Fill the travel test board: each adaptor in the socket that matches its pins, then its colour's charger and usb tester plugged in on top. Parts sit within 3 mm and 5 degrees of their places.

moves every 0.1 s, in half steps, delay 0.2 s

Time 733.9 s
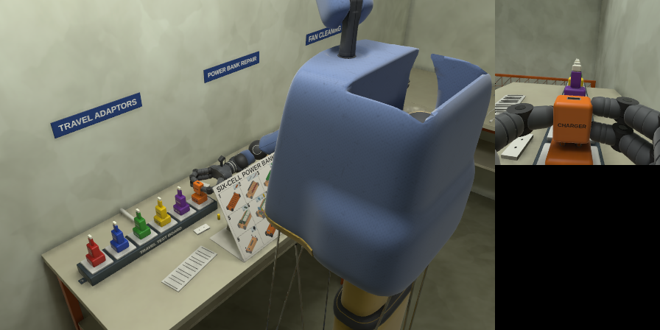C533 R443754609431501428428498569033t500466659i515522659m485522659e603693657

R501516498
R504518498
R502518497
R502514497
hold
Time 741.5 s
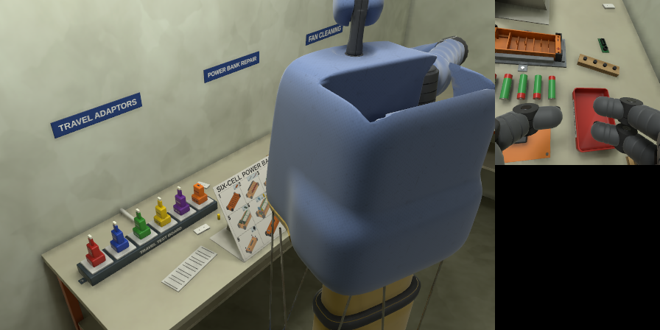C533 R597741717445579474436480574032t500472659i515526660m485526660e688626644

R598504569522490466500e460470528
R600504570521488468500e456478528
R600508570518488469500e447484531
R598514569517490471500e447492531
R594520569517490471500e442500531
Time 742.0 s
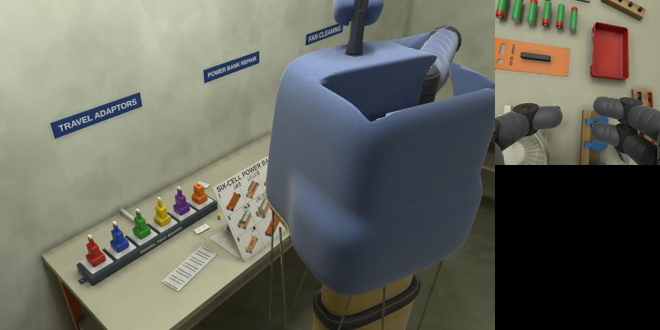C533 R624744736469594485425486565032t500472659i515526660m485526660e680618649

R595534567516490472500e438518535
R588548563515492474500e431532534
R582564557512492475500e421550535
R575576553511492477500
R560578544511494481500e423590524
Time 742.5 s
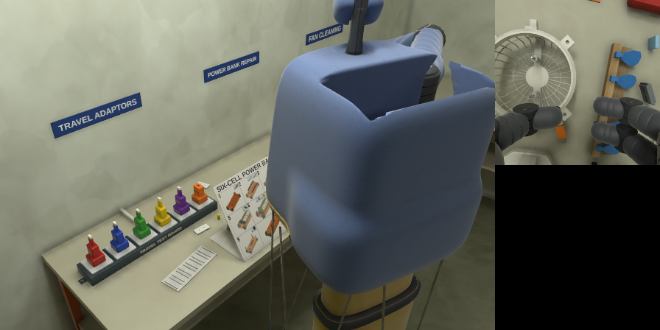C533 R648757754490599494419495558032t500472659i515526660m485526660e666621656

R545570533511496485500e430588517
R524560514509496489500e442578512
R505544503e454562508
R500526496e465546508
R498512496e468534507
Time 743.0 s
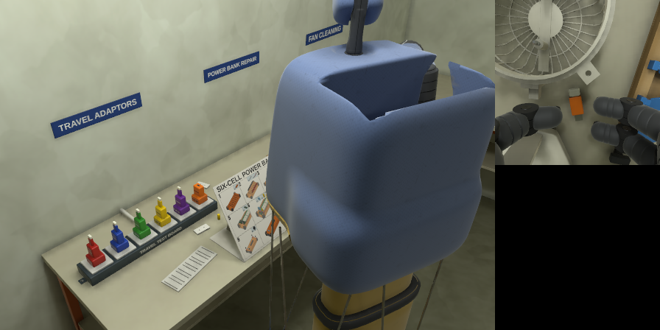C533 R657773761499600499417500555032t500472659i515526660m485526660e654637659

R498502496501500498500e467524504
hold
hold
hold
hold
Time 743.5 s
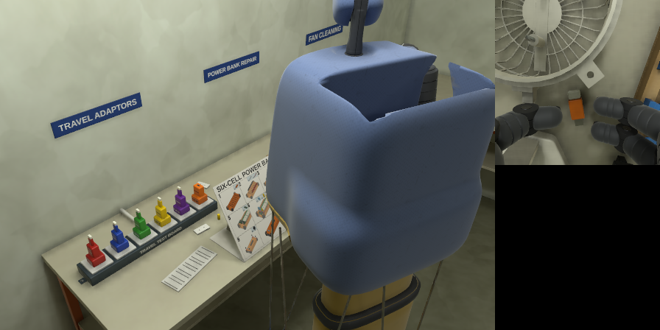C533 R657774761500600500417500555032t500472659i515526660m485526660e653639659

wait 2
R498500492
R498506492
R500508493500502500500
R500508493
R499508490
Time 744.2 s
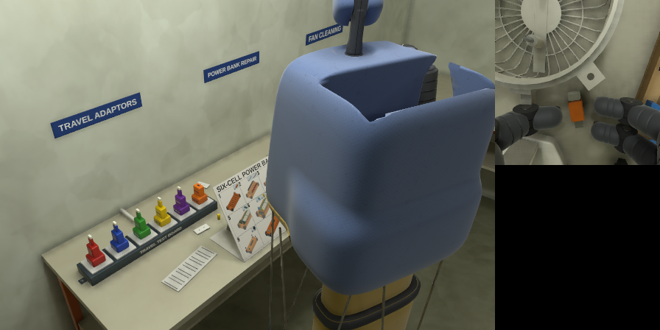C533 R657776761500600500417500556032t500472659i515526660m485526660e652640659

R499510490503502499500
R499494495500500500500
R497488494500500500500
R494488494502502501500
hold
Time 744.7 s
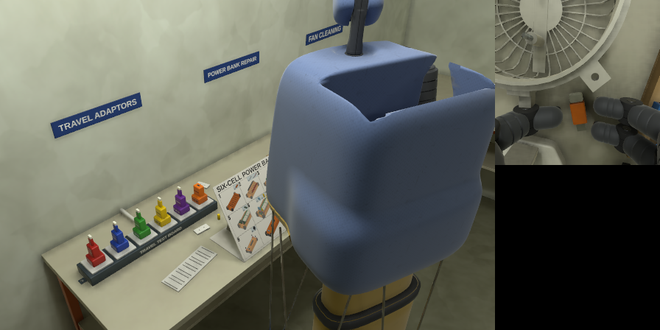C533 R657776761500600499417500555032t500472659i515526660m485526660e651641659

hold
hold
R499488490501502498500
R499482490
R501480491
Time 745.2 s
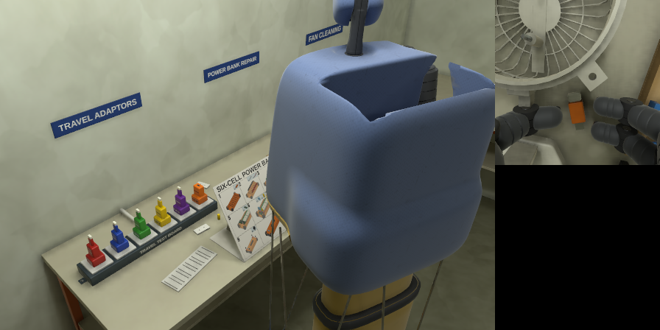C533 R657776761500600500417500556032t500472659i515526660m485526660e653640659

R500482493
R499488495500502500500
hold
hold
hold
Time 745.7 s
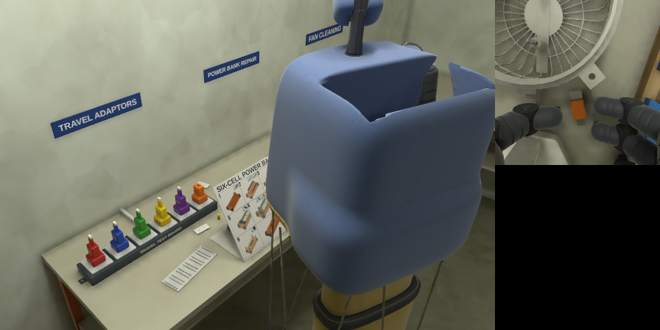C533 R657773760500600500417500556032t500472659i515526660m485526660e655638659

hold
hold
R500492493
R500492493
hold
hold
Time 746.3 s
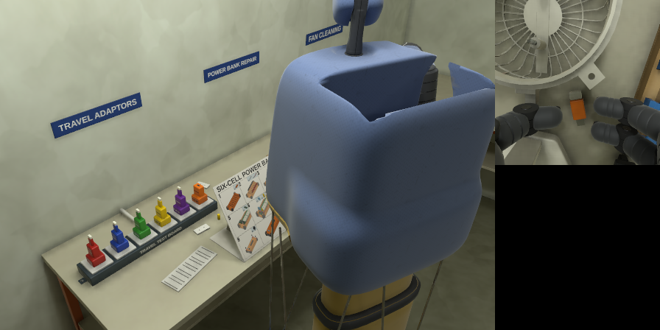C533 R657773760500600500417500557032t500472659i515526660m485526660e655637659

R500478493
R500458493500498500500
R501440494500482500500
R500438493500466500500e501478503
R501448494500468500500e496488502
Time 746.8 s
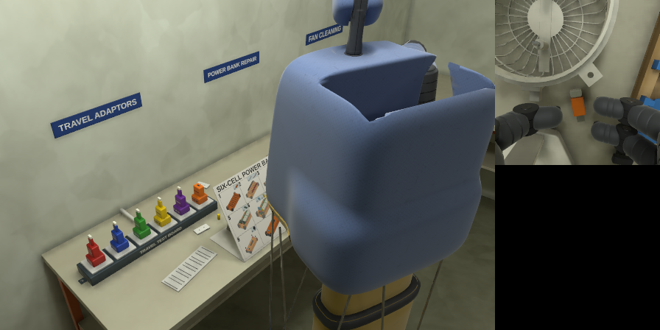C533 R657766760500600500415500552032t500472659i515526660m485526660e659632658

R501468494500478500500
R500484493498488499500
R500488496500494500500
hold
hold
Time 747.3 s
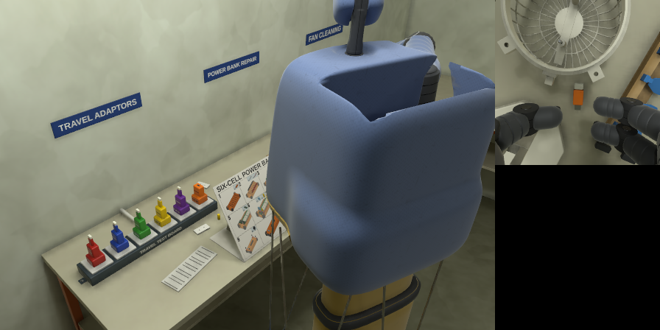C533 R657759760500600500407500536032t500472659i515526660m485526660e663626657

hold
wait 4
R498496496
hold
hold
hold
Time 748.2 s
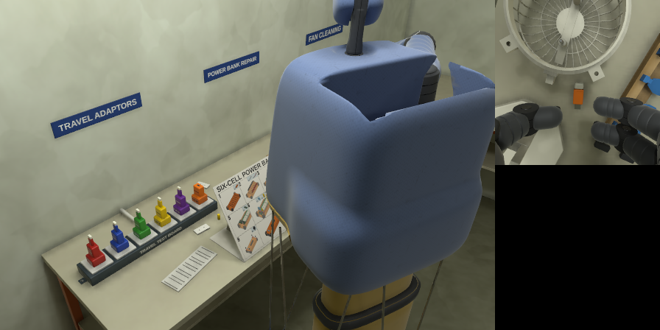C533 R657759760500600501407500535032t500472659i515526660m485526660e663626657

R499500495t500502499i500499500m500499500
R499504495t500506498i500496499m500496499
R500508496t500503499i500499500m500499500
R500506496t500507497i500495498m500495498
R499506495t500499500i500499500m500499500
R498506496t500504499i500495499m500495499
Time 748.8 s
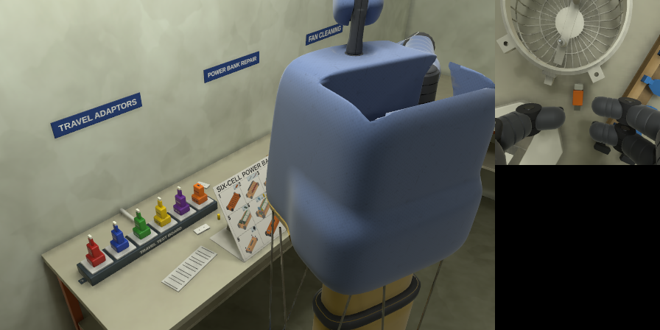C533 R657761760500600501407500535026t500476657i515524659m485524659e662628657

R498508496t500497502i500501501m500501501
R499508495
R499508495
R500508496500500500500
R499508495
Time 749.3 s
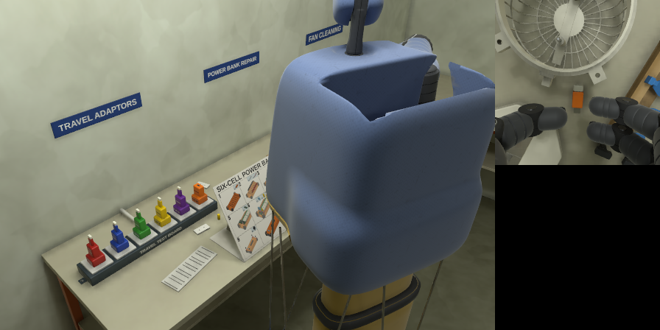C533 R657764760500600500407500536024t500476658i515522659m485523659e661630658

R500508496
R500506496500500500500
R499508495
R499508495
R499508495
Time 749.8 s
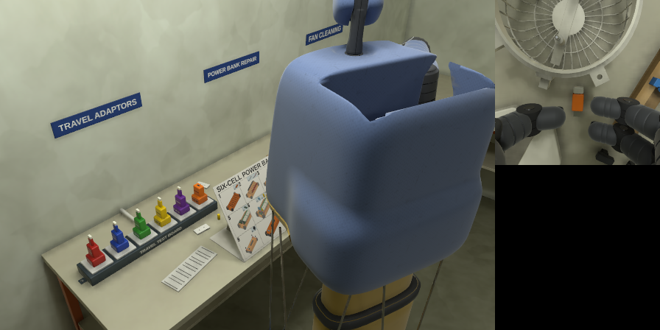C533 R657767760500600500406500535025t500475658i515523660m485523660e659633658

R500506496
R499506495
R499508495
R499508495
R499508495
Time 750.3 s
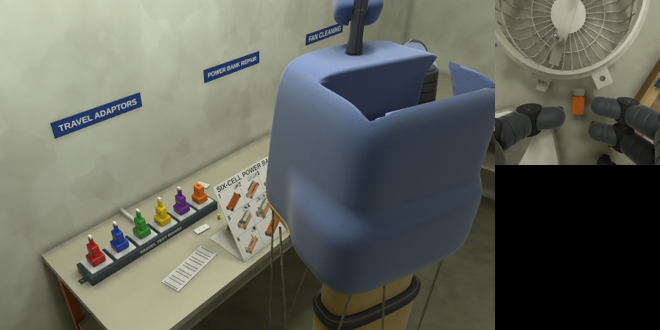C533 R657770760500600500406500535025t500475658i515523660m485523660e657635658

R499506495
R500508493
R500508493
R499506495
R499506495
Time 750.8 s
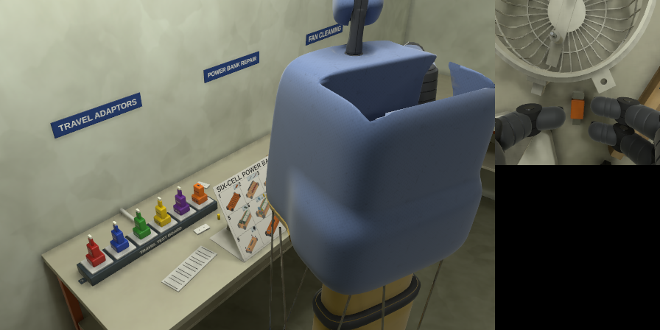C533 R657773760500600500406500535025t500475658i515523660m485523660e656638658

R500508496
R500508496
R499508495
R498506492
R500506493
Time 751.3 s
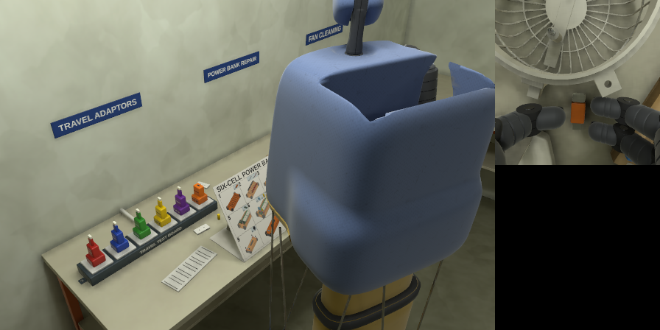C533 R657776760500600500406500535025t500475658i515523660m485523660e654641658

R500506493
R499508495
R499508495
R500508493
R500506493
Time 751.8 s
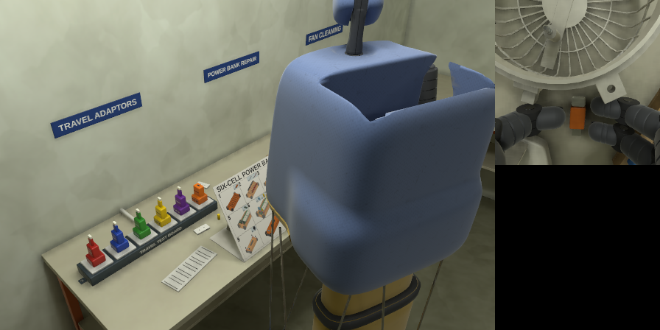C533 R657779760500600500406500535025t500475658i515523660m485523660e652643659

R500506493500500500500
R499506495
R499506495
R498504492
R501502491
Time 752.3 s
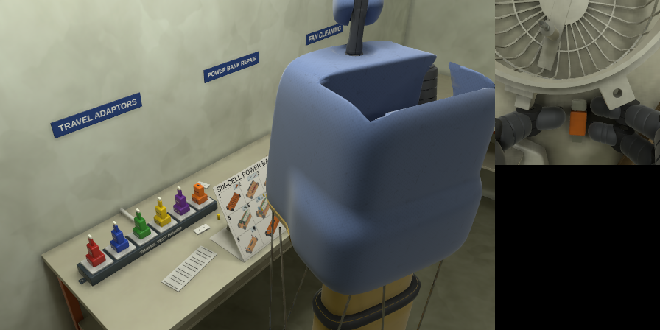C533 R657782760500600500406500535025t500475658i515523660m485523660e649646659

R500494493m500501501
Ri500501501
hold
hold
hold
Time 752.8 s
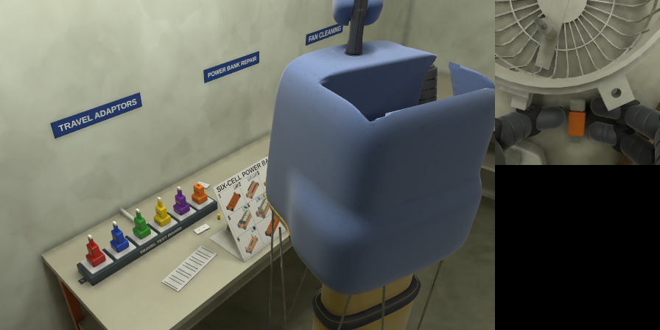C533 R657782761500600500406500535026t500475658i515523660m485523660e649647659

hold
R500498493t500505500i500495500m500495500
R500500493
R498502492i500495500
Rt500503500i500495500m500495500
R501500491i500495500
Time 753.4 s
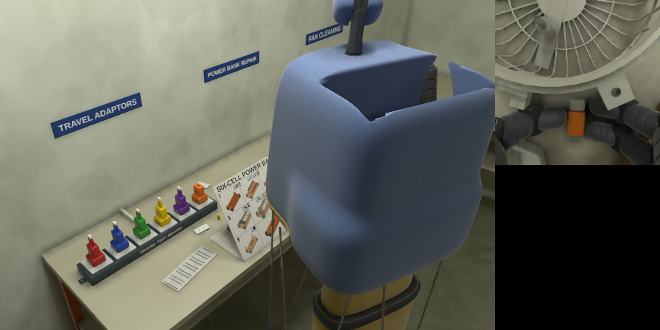C533 R657783761500600500406500535018t500479658i515520660m485520660e648647659

Rt500498500i500500501m500500501
Rt500503498i500497499m500497499
Rt500508495i500493496m500493496
Rt500513493i500490495m500490495
hold
Rt500512494i500490496m500490496
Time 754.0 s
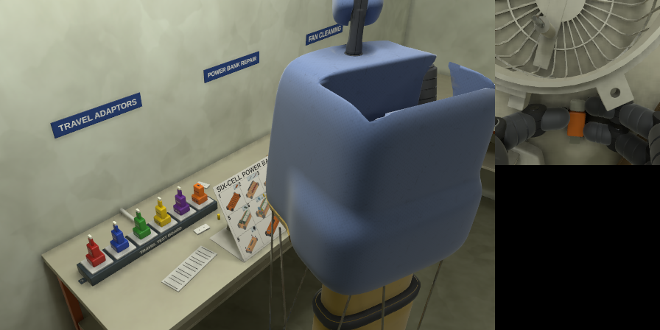C533 R657783761499600500406499535013t500481657i515516659m485517658e648647659

hold
R501494491m500489496
R501478491
R500456493
R497428489
R495408481
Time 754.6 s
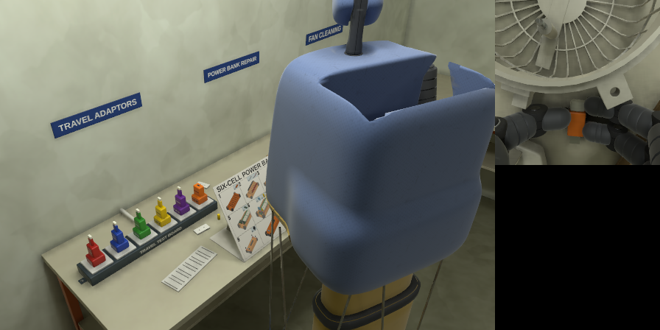C533 R657779761500600500406500535013t500481657i515516659m485516659e652643659

R492394465
R484390451
R480400439e571434470
R478422431e560446468
R477442436
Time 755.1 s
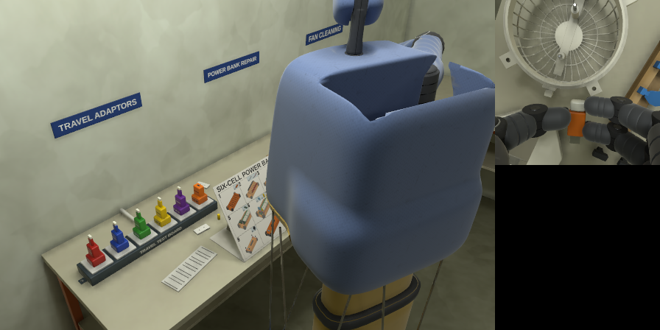C533 R654752750500600501406499535013t500481657i515516659m485516659e675622652

R481460449
R487480467
hold
hold
R499496497
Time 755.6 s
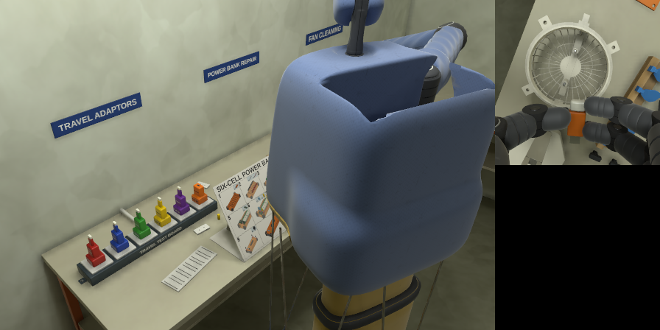C533 R651746741500600500406500535013t500481657i515516659m485516659e685616646

hold
hold
hold
R499494497
hold
hold
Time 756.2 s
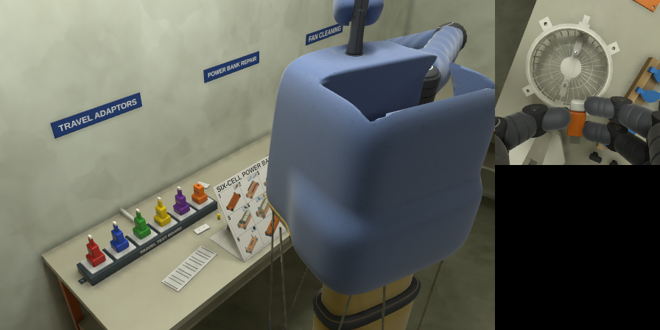C533 R651745741500600500406500535013t500481657i515516659m485516659e685615646

hold
hold
R498496496 B500500508
B500500523
B500501541
B500501554
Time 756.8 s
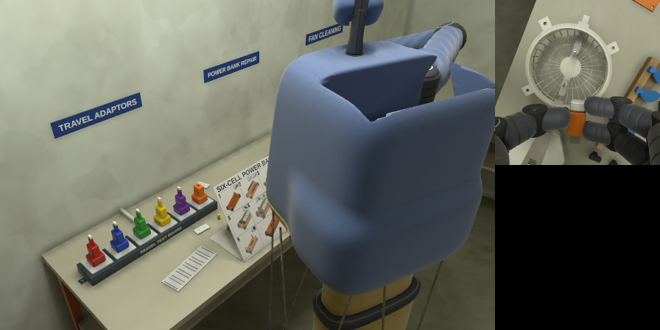C533 R643745743499600500405499532013t500481657i515516659m485516659e680616650

R494496499 B500501563
B501501567
B501501566
B500501559
B500500547
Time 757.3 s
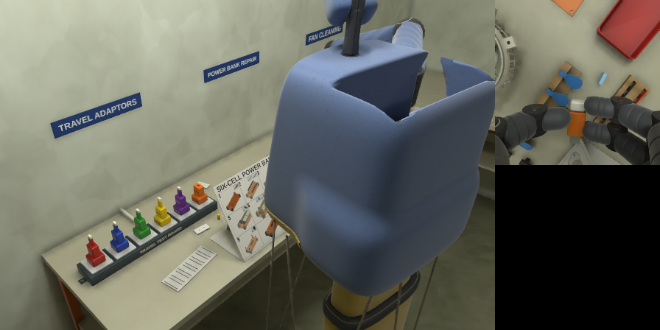C533 R590745754500600500401500513013t500481657i515516659m485516659e641615671

B500500531
hold
hold
hold
hold
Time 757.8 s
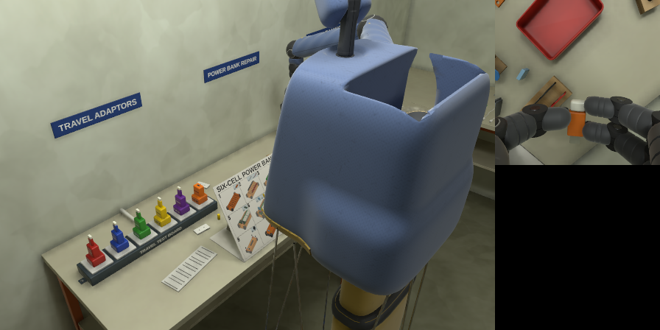C533 R558745755500600500400500501013t500481657i515516659m485516659e623615677

R485488482
R470478464
R456468444496502502500
R447464427491506507500
R438466415486508512500e508498498
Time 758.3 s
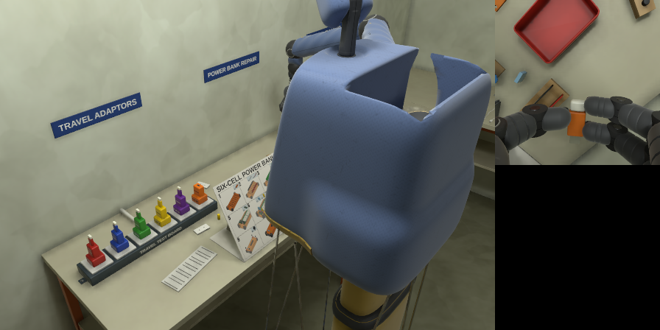C533 R554743750500600500400500501013t500481657i515516659m485516659e625614677

R429468407484510516500e509500496
R423476402478512517500e504508500
R420484400475514518500e502518501
R420490400473514522500e503522499
R420490400471514522500e504524500
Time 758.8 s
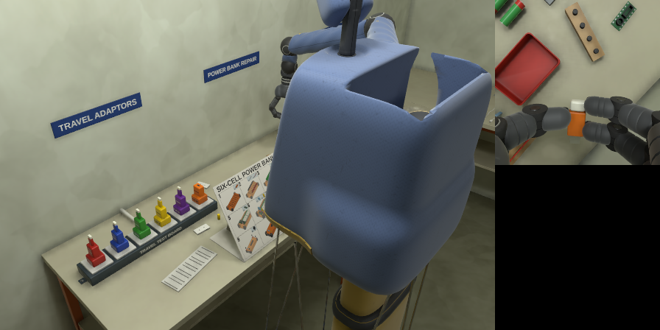C533 R534736724486598485402488512013t500481657i515516659m485516659e629614676

R424494400469516521500e504530500
R422496396468516523500e509538496
R421490401465516524500e507534495
R422496399464516523500e504540498
R422498399464514523500e501544498
